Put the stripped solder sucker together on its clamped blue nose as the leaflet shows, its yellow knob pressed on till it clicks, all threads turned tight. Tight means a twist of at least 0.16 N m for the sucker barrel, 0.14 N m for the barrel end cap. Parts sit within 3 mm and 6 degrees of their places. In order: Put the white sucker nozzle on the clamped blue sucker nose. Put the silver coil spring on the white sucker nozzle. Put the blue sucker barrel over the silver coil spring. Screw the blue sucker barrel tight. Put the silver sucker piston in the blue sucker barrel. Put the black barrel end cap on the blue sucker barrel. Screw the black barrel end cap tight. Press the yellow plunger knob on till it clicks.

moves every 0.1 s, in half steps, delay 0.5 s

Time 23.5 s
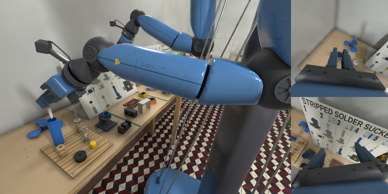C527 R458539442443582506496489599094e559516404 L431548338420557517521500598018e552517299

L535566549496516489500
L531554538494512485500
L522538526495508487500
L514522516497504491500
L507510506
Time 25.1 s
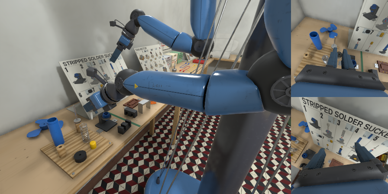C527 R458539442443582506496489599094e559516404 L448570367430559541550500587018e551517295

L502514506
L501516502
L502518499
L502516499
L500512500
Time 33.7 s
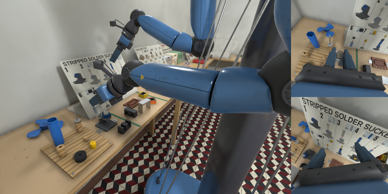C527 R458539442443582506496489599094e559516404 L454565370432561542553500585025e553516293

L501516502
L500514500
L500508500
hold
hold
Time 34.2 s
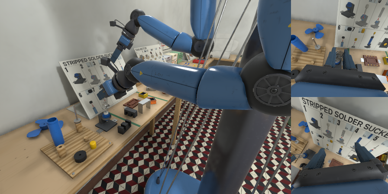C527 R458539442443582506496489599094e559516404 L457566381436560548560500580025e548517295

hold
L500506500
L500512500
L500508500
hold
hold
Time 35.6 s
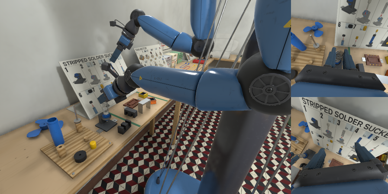C527 R458539442443582506496489599094e559516404 L457570381436560548560500580025e547517296

L503496497499498498500
L508488493496494495500
L514474486495488491500
L521460475491480486500
L512462470489476481500
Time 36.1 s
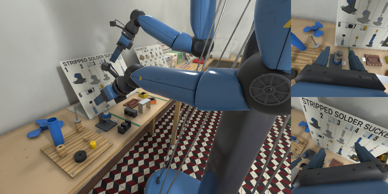C527 R458539442443582506496489599094e559516404 L457570381436560548560500580060e547517296

L493474470488474479500
L473488472490472478500
L457498469490472478500
L450504469490474478500
L451506471492474477500
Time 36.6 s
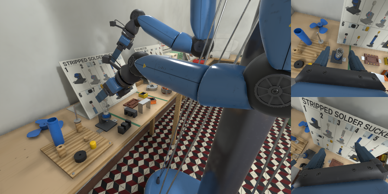C527 R458539442443582506496489599094e559516404 L460563376437570535548500588060e548517294

L453504470494472477500
L453502470495472476500
L453502470495472476500
L454504472497472475500
L454504472498474477500
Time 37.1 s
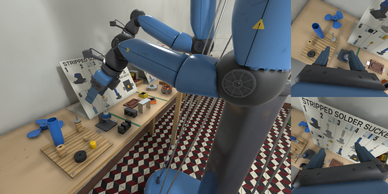C527 R458539443443582506496489599094e559516404 L451562369446583515527500596060e541518303

L454502472500474477500
L454502474502472476500
L454502474502474478500
L459506475502474478500
L461512476504474477500
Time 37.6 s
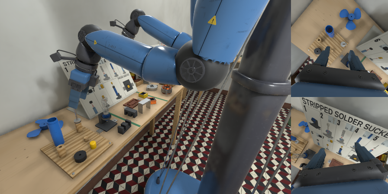C527 R458539442443582506496489599094e559516404 L437564360466594500499500600060e523515316

L466516478505476479500
L474518482506478483500
L483516487504484488500
L490510491504490492500
L496504495
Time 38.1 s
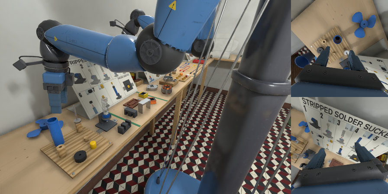C527 R458539442443582506496489599094e559516404 L426565354487599497476500597060e508510320

L497500499500498500500
hold
L500498500500500500500
hold
L500506500
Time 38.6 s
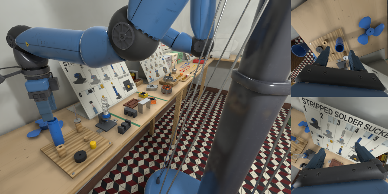C527 R458539442443582506496489599094e559516404 L420569350500600500461500592060e495504321

L500516500
L500528500
L500538500
L500544500
L500542500
L500534500
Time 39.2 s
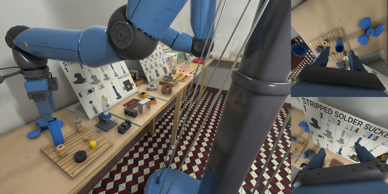C527 R458539442443582506496489599094e559516404 L420570350500600500461500592060e495504321

L500524500
L502514499
hold
L500500500
hold
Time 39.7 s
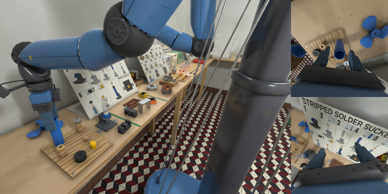C527 R458539442443582506496489599094e559516404 L420580350500600500461500592060e493502322

hold
L500500500500500500463
hold
hold
hold
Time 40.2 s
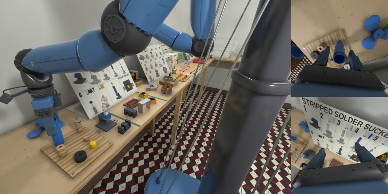C527 R458539442443582506496489599094e559516404 L420583350500600500461500592060e492501322

hold
hold
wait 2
L500490500
L500474500501498497500
L502452499501494497500
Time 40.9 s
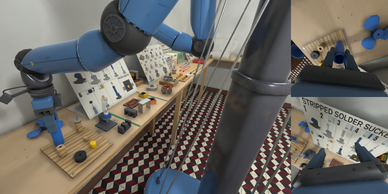C527 R458539442443582506496489599094e559516404 L420584350500600500461500592033e492501322

L503430501501492497500
L508416504502488495500
L514412508504482492500
L522422513505474490500
L531436521506470487500
L539450526508468486500
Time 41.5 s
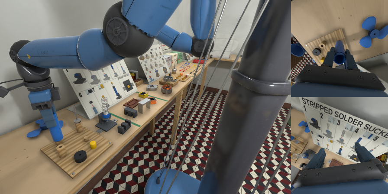C527 R458539442443582506496489599094e559516404 L420576350501600501458500591033e493502322

L540460528510466488500
L542464527510466488500
L542464527510466488500
L541466530511466490500
L538470529512466491500
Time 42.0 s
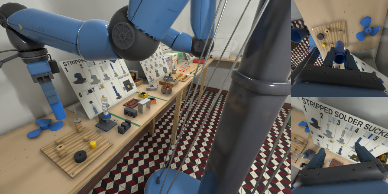C527 R458539442443582506496489599094e559516404 L426555353508599507439499580033e495504321

L536480527512466491500
L535494525514468491500
L532506524512470493500
L527512520511474496500
L520512514508480497500
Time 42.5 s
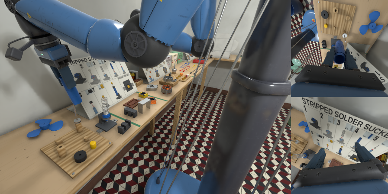C527 R458539442443582506496489599094e559516404 L437546361513597520417500556033e501507320

L512510510506486498500
hold
L503502501502498499500
hold
hold
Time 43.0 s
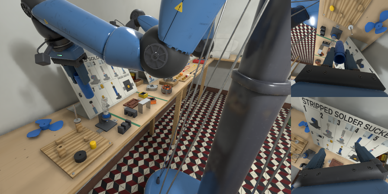C527 R458539442443582506496489599094e559516404 L445546368511593534405500530033e509511317

hold
L514502503
L531506508
L542508510
L547508511
L531512510
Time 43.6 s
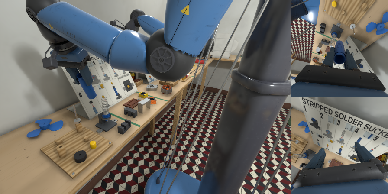C527 R458539442443582506496489599094e559516404 L446547369510592537403500526033e512512316

L512518508500500500500
L503512514
L504504518498500501500
L505500519487500505500
L505498519473500508500
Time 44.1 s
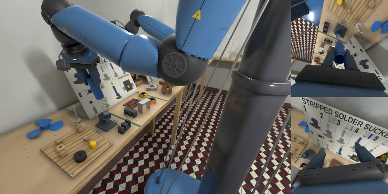C527 R458539442443582506496489599094e559516404 L455549371510593537403500526033e518514315

L506498521467500508500
L508498521467500510500
L505500519467500510500
L504502516471500508500
L503502508482500504500
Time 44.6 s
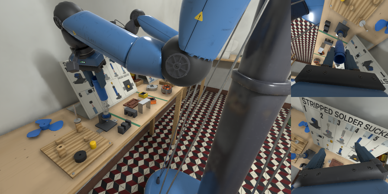C527 R458539442443582506496489599094e559516404 L457551375508594533403500526033e519514316

hold
hold
hold
hold
L500512500
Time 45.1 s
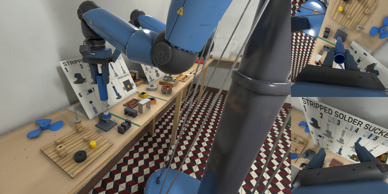C527 R458539443443582506496489599094e559516404 L458551380500600503403500526033e516511326

L500526500
L502538499
L502544499
L501548497
L499546498
